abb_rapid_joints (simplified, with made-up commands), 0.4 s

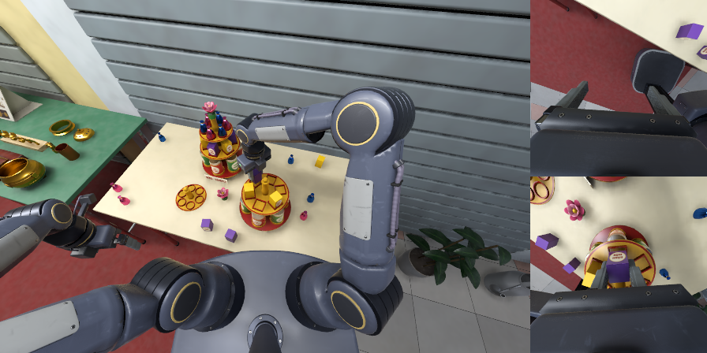R joints -31 47 4 90 -24 57 10, 445 37 211, 0 -1 -100, 63 -78 1, 33. L joints -18 -23 -62 129 -43 55 -17, 176 441 220, 0 0 -100, 7 -100 0, 110. Torso joints 573. Base. Head 0 56. Camera 42 2 794, 56 0 -83, 0 -100 0
T_ROB_R: MoveAbsJ [-31.2,46.9,3.6,90.1,-23.5,56.9,10.1], v10, fine, tool0;
T_ROB_R: g_MoveTo 33.4;
T_ROB_L: MoveAbsJ [-18.1,-22.6,-62.2,128.7,-43.0,54.8,-17.5], v10, fine, tool0;
T_ROB_L: g_MoveTo 109.9;
Set_torso [572.8];
Set_base [0.0,0.0,0.0];
Set_head [0.0,56.1];

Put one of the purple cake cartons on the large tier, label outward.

T_ROB_R: MoveAbsJ [-30.6,48.8,3.2,91.2,-24.0,53.6,10.4], v60, fine, tool0;
T_ROB_R: g_MoveTo 31.2;
Set_base [0.0,0.1,0.0];
Set_head [-0.1,56.1];
